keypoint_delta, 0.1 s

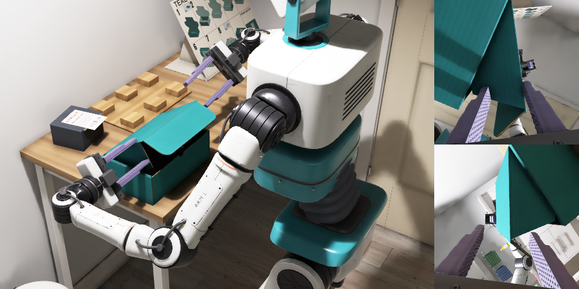R -56 913 1573, -60 27 -75, 65 71 -26, 72. L -207 957 1341, 55 0 83, -47 -83 31, 53. Base. Camera 1106, 0 57 82, 100 0 0

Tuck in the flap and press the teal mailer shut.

R495473489492528512513523510 L500500500502504499498496502 B500500500
